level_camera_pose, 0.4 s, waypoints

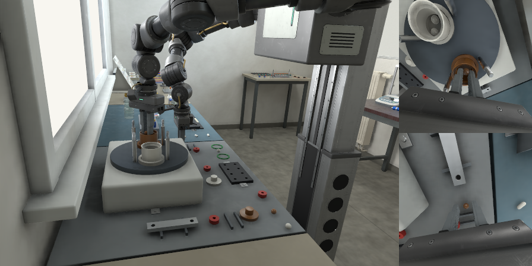R -61 422 1091, 0 100 0, -24 0 97, 29. L -160 297 863, 0 100 0, -86 0 52, 13. Base. Camera 454, 1 33 94, 100 -4 0
R485605523500600500476500597029 L460574466500600500414500552013 B500500500

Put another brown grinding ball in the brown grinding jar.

R485610523500600500476500597029 L460575466500600500414500551009
